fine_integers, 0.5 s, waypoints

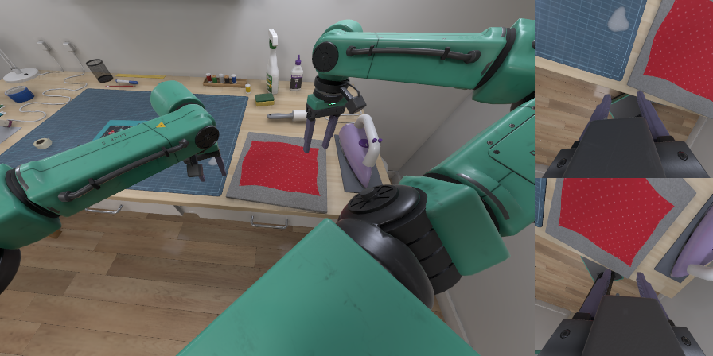R 305 -387 1053, -9 7 -99, -38 -93 -3, 47. L 444 -129 1000, 11 -8 -99, -38 -93 3, 47. Camera 109 -49 1405, 45 -38 -81, -64 -77 0
30533,-38653,105269,-30332,5929,1520,4700,44366,-12862,99960,30247,-5910,1832,4748

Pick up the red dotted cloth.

28693,-39023,98052,-28649,10538,2626,3300,43881,-19913,96380,28303,-10415,3512,3348
